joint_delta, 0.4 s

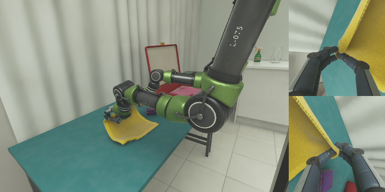R joints -15 9 87 7 -73 28, 663 -85 128, 85 -1 -53, 49 -35 80, 0, tips 0 -7 146, 12 3 147, -12 4 147. L joints -8 7 88 11 -74 19, 658 138 115, 85 -1 -53, -50 -34 -80, 0, tips 0 9 144, 12 -6 146, -12 -3 145. Torso joints 708. Base. Camera 86 604 473, 56 -76 -33, -82 -58 -4

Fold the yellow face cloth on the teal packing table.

R501512528495457504500t500534476i500471482m500473483 L503510526499464504500t500471481i500525485m500522488 B500500500
